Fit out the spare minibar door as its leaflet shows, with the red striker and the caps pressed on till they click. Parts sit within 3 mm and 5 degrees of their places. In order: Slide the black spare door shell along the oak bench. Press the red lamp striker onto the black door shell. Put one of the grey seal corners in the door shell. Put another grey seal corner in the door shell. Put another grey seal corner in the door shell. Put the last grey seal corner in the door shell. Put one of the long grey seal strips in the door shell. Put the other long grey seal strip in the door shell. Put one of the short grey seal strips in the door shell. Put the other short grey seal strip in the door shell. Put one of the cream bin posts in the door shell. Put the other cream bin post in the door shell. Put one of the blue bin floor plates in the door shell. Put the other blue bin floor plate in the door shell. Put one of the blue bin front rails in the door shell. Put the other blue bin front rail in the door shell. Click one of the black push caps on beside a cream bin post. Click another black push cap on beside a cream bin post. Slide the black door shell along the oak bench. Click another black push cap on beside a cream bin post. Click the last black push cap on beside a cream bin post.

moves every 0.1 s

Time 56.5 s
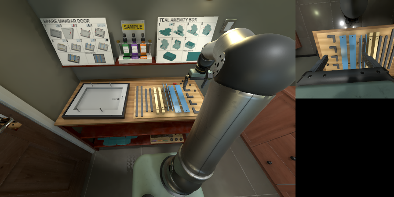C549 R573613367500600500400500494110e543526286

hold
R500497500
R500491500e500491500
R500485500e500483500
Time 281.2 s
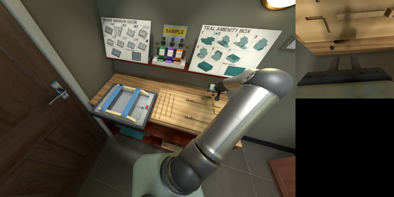C549 R639656401517582555404500529034e590555306

R526523504
R516520507
R508515507
R503508505
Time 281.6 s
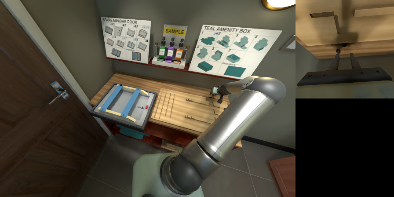C549 R647664403517582555404500529034e597563309

R501504502
R500500500
hold
hold
hold
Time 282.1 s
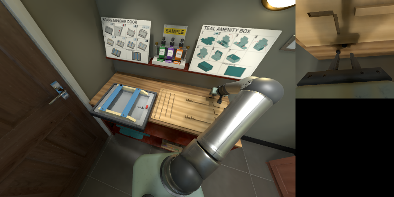C549 R647665403517582555404500529034e597564310

R499509501
R498518501
R499521501
R500517500
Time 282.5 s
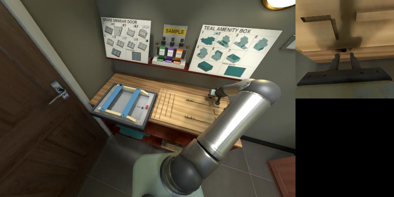C549 R647672404517582555404500529034e599568311

R500512500
R500508500501500500489
hold
hold
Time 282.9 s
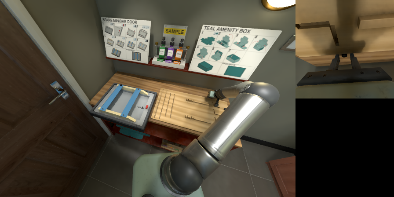C549 R647675404517581556404500529034e601570311

hold
hold
hold
R500501500500500500477
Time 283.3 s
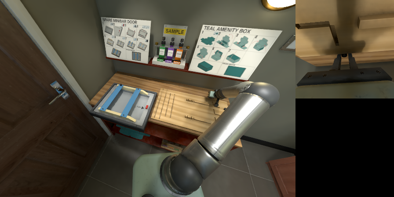C549 R647675404517581556404500529023e601570311

hold
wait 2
R500499500
R500494500
R499487499
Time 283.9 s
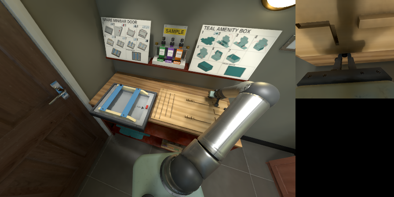C549 R647675404517581556404500529017e600569311

R496478498
R490471497
R474467498
R458466501
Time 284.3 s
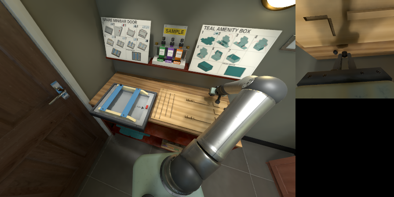C549 R641662403517581556404500529017e594560308

R445472505499500500500
R440480507
R436487508
R435491508
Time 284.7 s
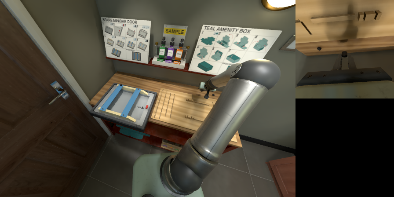C549 R615653405517581556404500529017e575547310

R435495508
R435497507
R435498506500501500500
R434499505
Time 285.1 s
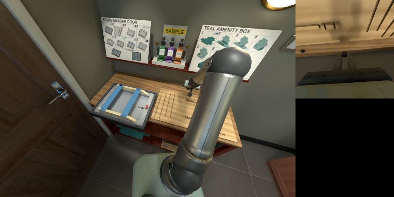C549 R586651408517581555405500530017e553541314

R434500505
R435500505
R434500505
R433500505
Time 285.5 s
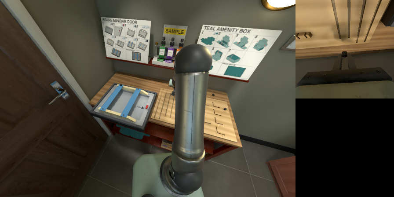C549 R557651410517581555405500530017e528540315

R433500505
R433500506
R433501506
R433501505
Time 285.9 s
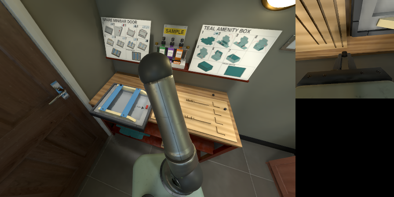C549 R531651413517582555405500530017e503545312

R434500505500501500500
R435500505e448525485
R439500505
R445500504
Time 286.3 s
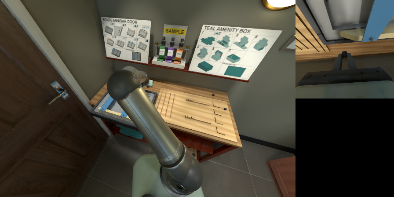C549 R499650415518582555405500531017e481556306

R456501503
R465501503
R475500502
R484500501
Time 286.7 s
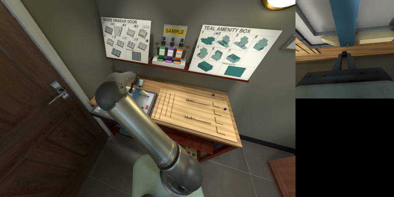C549 R483651416518582555405500531017e472562303

R493500501
R498500500
hold
hold
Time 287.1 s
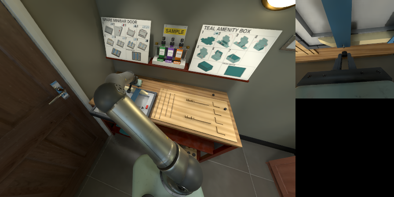C549 R480651416518582555405500531017e471563303

hold
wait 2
R499502497
R498504493
R498505493
